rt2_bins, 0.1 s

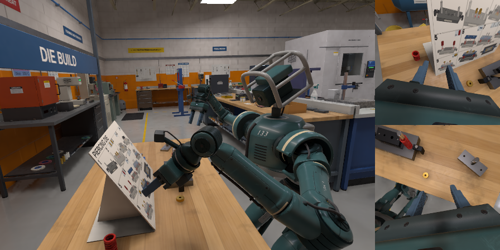R 319 -367 176, 35 20 -91, 52 -86 1, 62. L 569 293 161, 64 -38 -67, -52 -85 -1, 44. Base. Camera 548 807 445, -15 -96 -23, -99 17 -4

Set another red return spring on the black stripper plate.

0 128 128 128 128 128 128 112 143 136 126 128 127 129 153 128 128 128
